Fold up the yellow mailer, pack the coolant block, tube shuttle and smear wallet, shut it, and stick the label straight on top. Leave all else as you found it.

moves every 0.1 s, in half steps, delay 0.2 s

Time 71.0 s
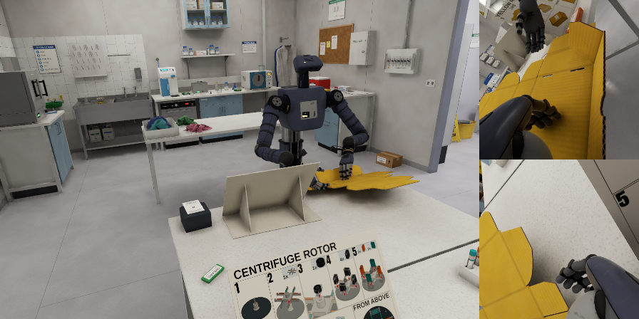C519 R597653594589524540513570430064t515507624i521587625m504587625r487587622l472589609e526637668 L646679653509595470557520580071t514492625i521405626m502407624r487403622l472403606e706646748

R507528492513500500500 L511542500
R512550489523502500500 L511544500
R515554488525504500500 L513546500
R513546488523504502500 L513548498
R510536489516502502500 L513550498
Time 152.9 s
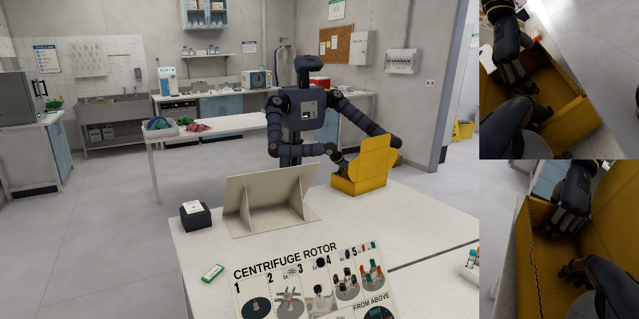C519 R639674628501600507599500486083t514498624i521596625m504596625r487597621l473595607e545635661 L680676643495599512593500538020t516471624i521436625m504436625r487435621l472434609e711629722

R497500516500514500500 L500500500498498499500
R501500515500512500500t501500500
R506502513500508500500 L500500500500500500500
R511500506500504500500
R517502495
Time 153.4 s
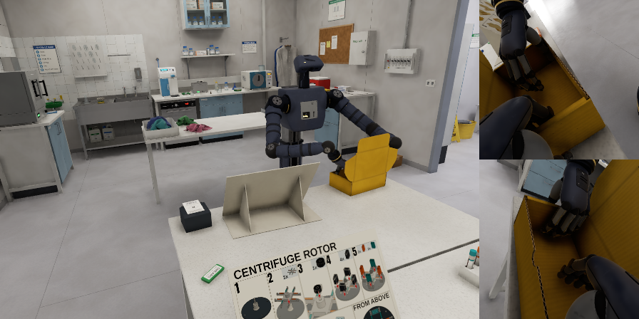C519 R639673632502600507597500476083t515498625i521596625m504596625r487597621l473595607e542637663 L680676643495599511592500538020t516471624i521436625m504436625r487435621l472434609e711629722

R518504485
R524506474
R525506471
R515504480
hold
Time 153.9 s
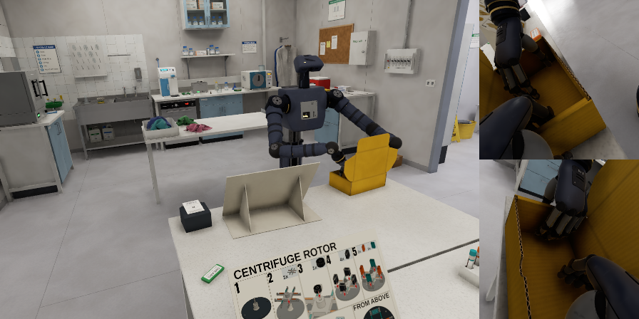C519 R644675628502600507597500475083t515498625i521596625m504596625r487597621l473595607e548636662 L680676643495599511592500538020t516471624i521436625m504436625r487435621l472434609e711629722

L499498502
hold
R500500500 L500496500t499502500i500498500m500498500r500498500l500497501
L500482500
L500462500t500503500i500497500m500496500r500496500l500496500
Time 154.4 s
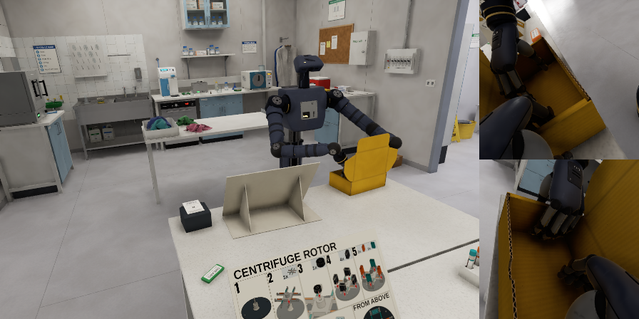C519 R645675627502600507597500475083t515498625i521596625m504596625r487597621l473595607e549636662 L680676643495599511592500538021t515471624i521435625m504435625r487435621l472433609e711629722

L505442498496496499500
L510428495494492498500t500502500i500498500
L520426496494492498500
L529438502494492498500
L524472504
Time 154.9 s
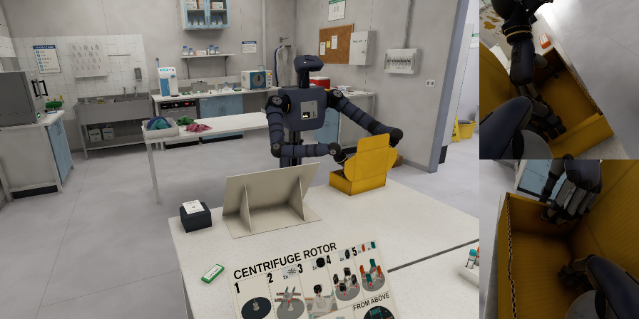C519 R645675627502600507597500475083t515498625i521596625m504596625r487597621l473595607e549636662 L682660642496600507591501542028t515474624i521432625m504431625r487431622l472429609e716625723

L511506504
L503524503
L500526500
L500528500501500498500
L502536501
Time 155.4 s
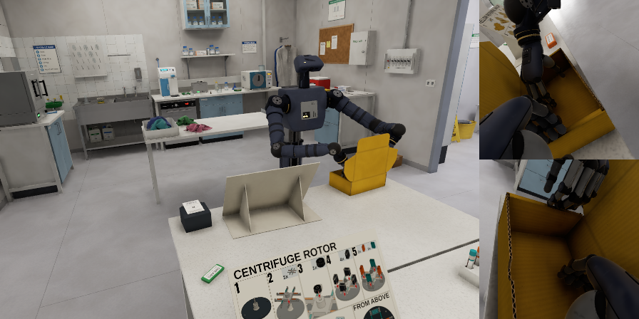C519 R645675627502600507597500475083t515498625i521596625m504596625r487597621l473595607e549636662 L685659643496600505590501544027t515475624i521432625m504434624r487431622l472429609e717624725

L504542501i500498501m500496502e499506504
L504548501m499495503
L506548502i500496502m499493503
L508550503i500494503m499491504
L508548503i500493503m499490504
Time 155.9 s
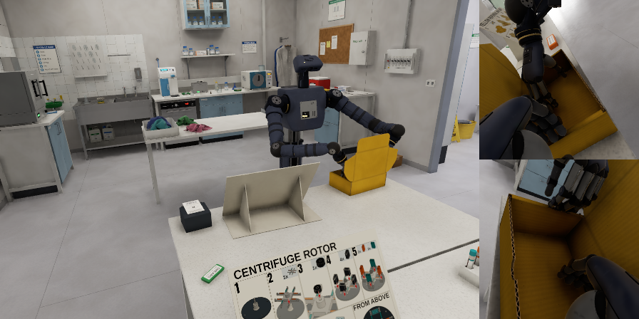C519 R644674627502600506597500475083t515498625i521596625m504596625r487597621l473595607e549636662 L684659643495600503590503544024t515475624i521435624m504437623r487431622l472429609e717624725

L508544503i500492503m499489504
R503508492502496501500 L508528503i500492503m499488504
R502510494502492501500 L508508503i500492503m499487505
R502514494500492500500 L504488501i500493502
R499516496500494500500 L502470501503498497500t500501500i500494501m500489503r500499500l500499500
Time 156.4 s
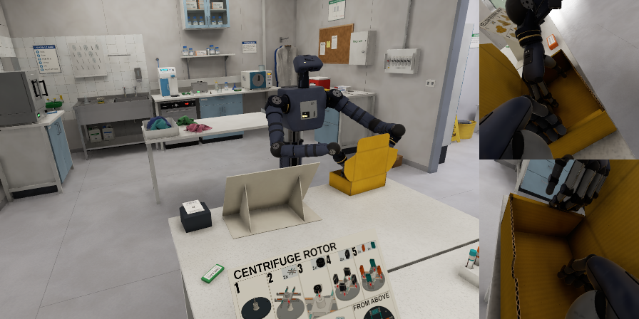C519 R644675627502600507598500478083t515498625i521596625m504596625r487597621l473595607e549636661 L685659643495600505590502544028t515475624i521431626m504432625r487431622l472429609e718624725

R498518499500496500500 L511468512503492503500i500501499
R497518501 L522476527505482510500t500503500m501503498r500498500l500498500
R499520502 L537488534507474517500t500502500i500503499m500507498
R499522502 L548490527505472521500t500503500i500500499m500505498r500497500l501497500
R499522502m500501501 L547492516507470522500r500498500
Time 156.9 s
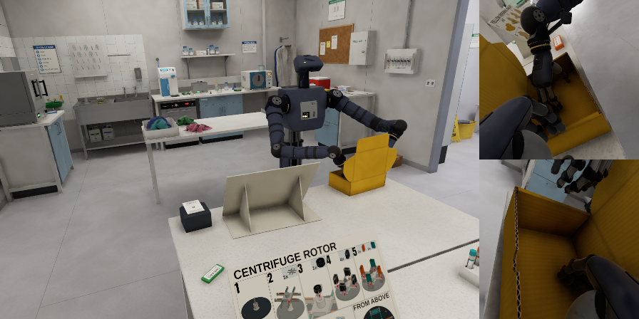C519 R645678626503600506598498481083t515497624i521596625m504595624r487597621l473595607e550636662 L690653648489599508584505554035t515477624i521429626m504426626r487429622l472427609e722623731

R497524501t500501500 L542494508508470520500t500503500i500498500m500499499r500497500l500497500
Rm500502502 L538496501508470520500i500498500
Rt500502500m500503502 L538498494507470522500t500503500i500497500m500498500r500498500l500498500
Rt500503500m500503502 L540498489507470522500t500502500
Rm500504502 L539498484508470520500t500502500i500497500m500497500r500498500l500498500
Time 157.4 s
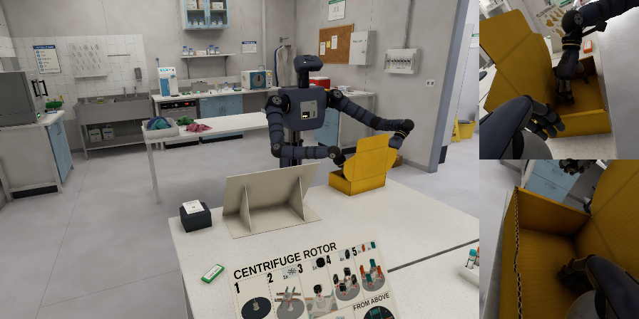C519 R645679626503600506598498481084t515496624i521596625m504594624r487597621l473595607e550636662 L699650651470595508566515574038t515480624i521427625m504427625r487426622l472424609e724623739

L538500477506470519500l500498500
Rt500504501m500505502 L537500473506470519500t500503500i500498500m500497500r500497500l500497500
L532502469507470522500
Rt500504501m500505502 L530500464507470522500t500503500i500498500m500498500r500497500l500498500
L526500461508470520500
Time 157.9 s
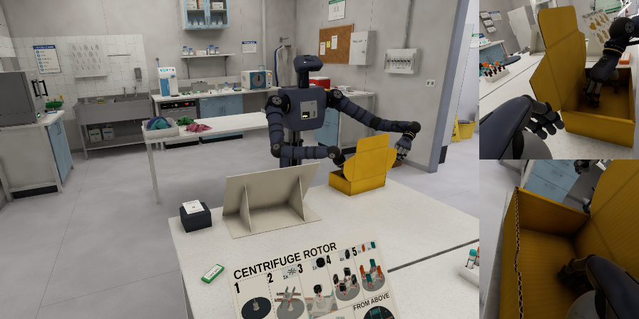C519 R645678626504600505598497481084t515496624i521596625m504594625r487597621l473595607e550636662 L708649646451587502539520590045t515483624i521423625m504423625r487423622l472420609e724624741

Rt500505501m500506502 L523500459508470520500t500502500i500497500m500498500r500498500l500498500e498498487
L518500455508472520500i500498500l500498500
Rm500507501 L516500455508472520500t501503500i500497500m500497500r500498500l500497500
L514498454508470520500m500498500
Rt500505501 L513498456509470522500t500503500i500498500m500497500r500497500l500498500
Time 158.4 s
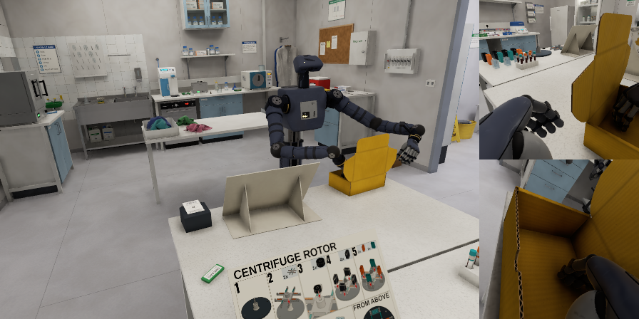C519 R645678626504600505598497481083t515497624i521596625m504595626r487597621l473595607e549637662 L713648636436576492510519598051t514486624i521420625m504420625r487420622l472418609e723624737

Rm500507501 L511496455509470522500
L509496456507470522500t500502500i500498500m500498500r500497500l500498500
Rm500507501 L505496455508472520500i500498500
Rm500508501 L503496455508472520500t500503500i500497500m500498500r500498500l501499500
L500492451507470522500t500502500l501498500
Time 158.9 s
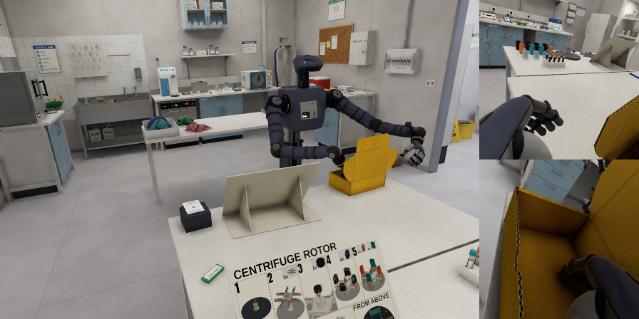C519 R645678626504600505598497481083t515497625i521596625m504595625r487597621l473595607e549637662 L715646624426563478480510597058t515490624i521417625m504417625r487416622l472414609e720625732

L495494454507472522500l500498500
L498496470504482512500
L501502485
Rm500508501
Rm500509501
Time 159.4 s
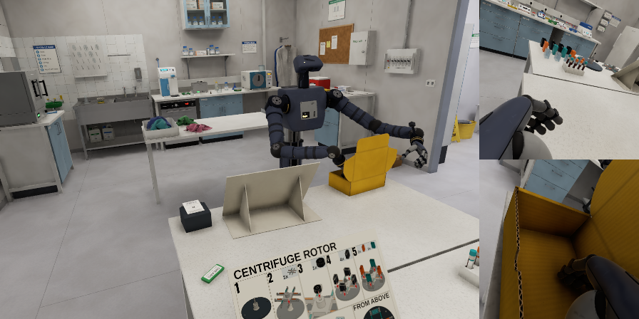C519 R644678626504600505598498481083t515498625i521596625m504595625r487597621l473595607e549637662 L714643614423553465459501591062t515492624i521415625m504415625r487415622l472412609e718626729

hold
Rt500505500
Rm500509500 L504506495
L505508493
L505508493501500503500
hold
Rt500504501m500509501
hold
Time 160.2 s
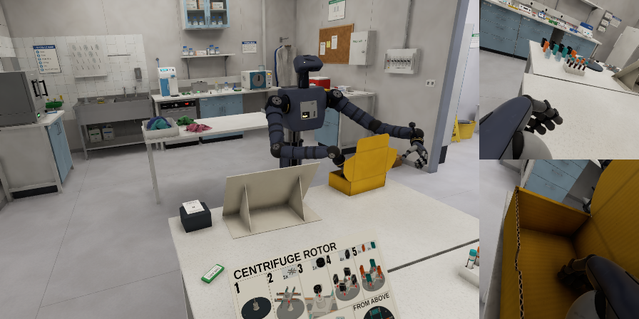C519 R644678626503600505598498481083t515498624i521596625m504596625r487597621l473595607e549637662 L714644614423553465459500591062t515492624i521415625m504415625r487415622l472412609e718626728

hold
L489504494
L471504492501500498500
L464504500
L470504513
Rm499510501 L476504526
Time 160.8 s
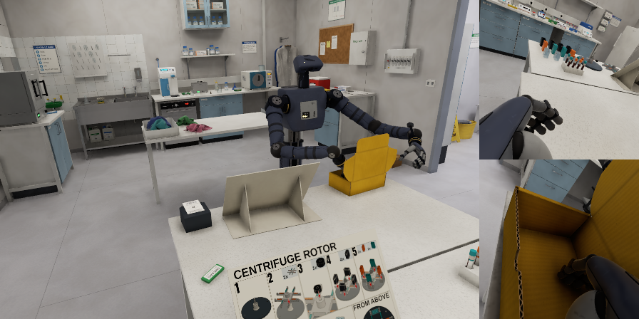C519 R644678626503600505598498481083t515498624i521596625m504596625r487597621l473595607e549636662 L709643614423553465459500591062t515492624i521415625m504415625r487415622l472412609e718627730

Rt500503500 L475504536e518504546
L472504539
L468504536
L464504530t501502500
L460504524t501504500
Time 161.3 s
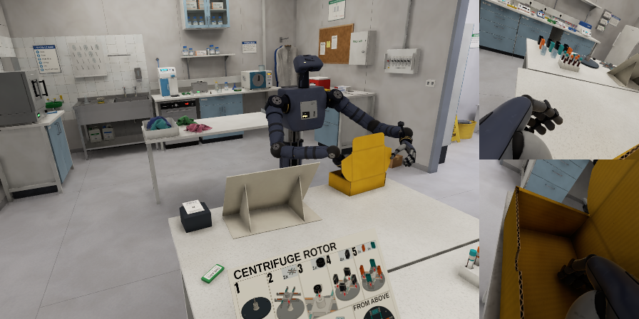C519 R644678626504600505598497481083t515498624i521596625m504595625r487597621l473595607e549636662 L702644622423554465459501591060t514489624i521415625m504415625r487415622l472412609e721629739

L455504514t502505500
L452504504t503506500
Rm500511500 L451502494t503507500
L452502485t503504500i500502500m500501500r500501500l500502500
Rt501504501 L460500482t503503500
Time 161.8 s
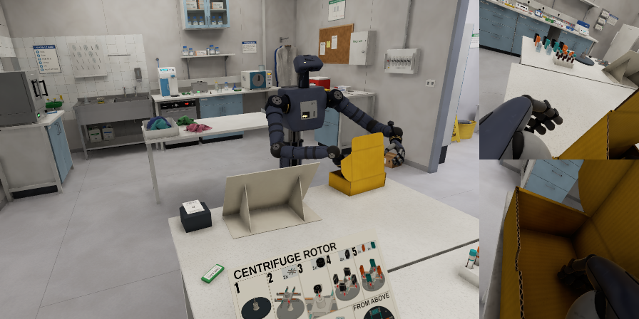C519 R644678626504600505598497481083t515498624i521596625m504595625r487597621l473595607e549636662 L689644627423553465459501591061t514491624i521415625m504415625r487414622l472412609e721630745

L468498482t502499500i500503500m500502500r500503500l500503500
R499524502 L479496486t501494500r500504500l500503500
L485496488t501484500i500507500m500503500r500505500l500505500
Rm500508501 L487498489t501477497i500511499m500506499r500504500
Rt501503501m500507501 L489502488t502474495i500514498m500509498r500505500l500505500
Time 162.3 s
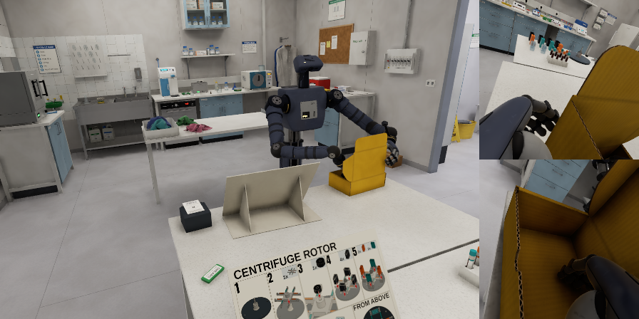C519 R644678626503600505598498481084t515498624i521596625m504598625r487597621l473595607e549636662 L682642625423553465459500591057t515490624i521418625m504417625r487418622l472416609e719632742

Rm500506501 L492502487t502477494i500514498m501508499r500505500l500504500
Rm500505501 L493502485t502487497
Rm500504501 L493504485t501491499i500514498m500508500r500508500l500507500
Rm500503501 L495504485t501495500r500509500l500509500
L496504486t500498500i500508499
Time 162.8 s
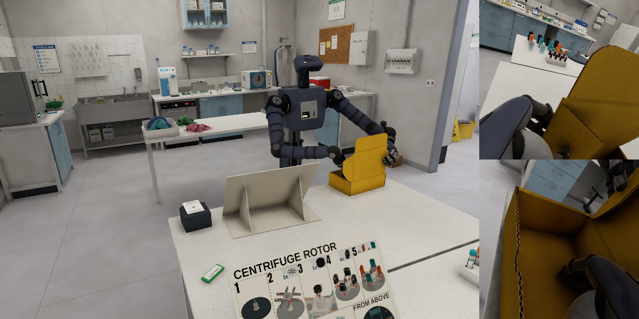C519 R645678626503600505598498481085t515498625i521596625m504599625r487597621l473595607e549636662 L679642622423553465459500591019t516463620i521431624m504427624r487425622l472423609e718632740

Rm500502501 L496504486t500497500i500506499m500504500r500507500l500507500
Rm501501501 L498504487t500499500i500503500l500505500
L498504489t500498500i500503500m500503500r500504500l500504500
Rt501504500m501500501 L500504489t501492498i500505499m500503500
L500504487t501491497i499506498
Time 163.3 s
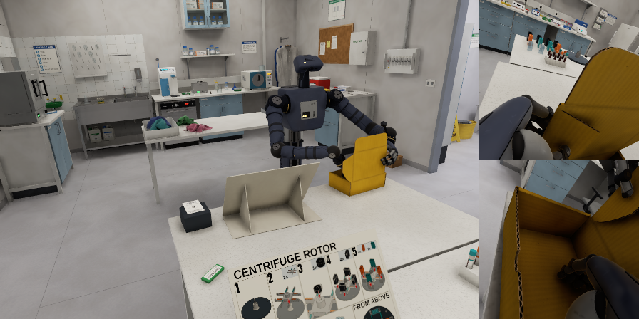C519 R645678626503600505598498481085t515497625i521596625m504599625r487597621l473595607e550636662 L678642620423553465459500591010t515462622i521439624m504436624r487437622l472435609e717632737

Rm500499501 L500504487t502487495i499508497m500503499
Rm500498501 L500502489t501492496
L500504489t502489495i500508497
Rm501497502 L500504489
L500504489t502486495i500511496m500504499r500503500l500504500
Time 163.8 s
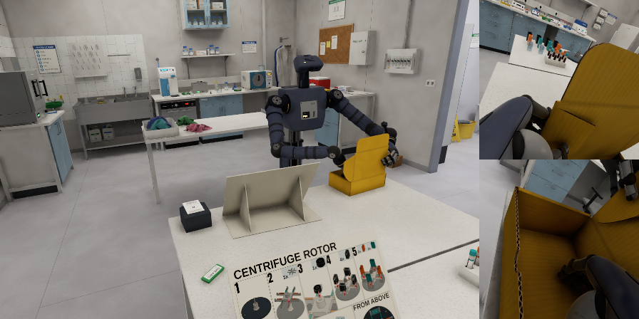C519 R645678626503600505598498481086t515497624i521596625m504599625r487597621l473595607e549636662 L678642618423553465459500591004t515459621i520441623m504439623r487438622l472436609e716632735

Rt501506501m501496502 L500502489m500505499
L498502489i500512496r500503500
Rm501496501 L498504489i500513496r500502500l501502500
Rm501496501 Lt502485494m501504498r500502500
Rt501506501m501495501 Lm501505499r500502500
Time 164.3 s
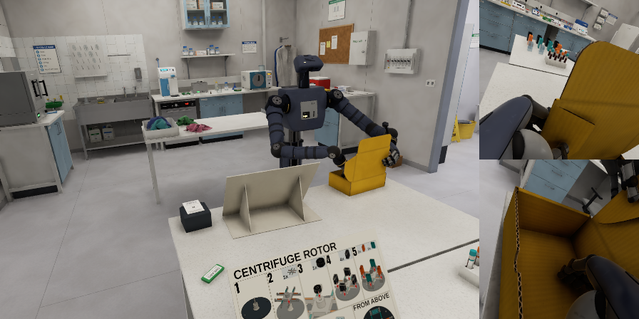C519 R645678626504600505598497481085t515497624i521596625m504598625r487597621l473595607e549636662 L679642616423553465459500591003t515459621i521441624m504441623r487441622l472440609e716632734

hold
Lt502484494i499513496r501505498l500501500
Rt501507501m501494501
Lt502483493i499513495m500505497l500501500
L494504494
Rm501493501
hold
Rt501508501
hold
Rm501493501 L495504496
Rm501492502 L494504498
L496504501t501485494i499511496r500503499
L497504503t500494498i500505498m500502499r500501500
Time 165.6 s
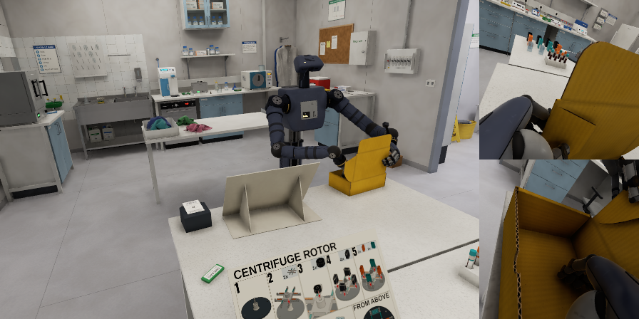C519 R645678626503600505598498481085t515497624i521596625m504597625r487597621l473595607e550636662 L679642616423553465459500591002t516460622i521442624m505442623r488443622l473442609e716632733

L499504504t500501500i500499500m500499500r500499500
Rt500507501m502491501 L502504505t500502500i500498500m500498500r500498500l500498500
L504504506t500499500i500499500m500500499r500500499l500499500
L508504507t500501500i500499500m500499500r500500499l500498500
L514504509t500501500i500498500m500498500r500498499l500497500
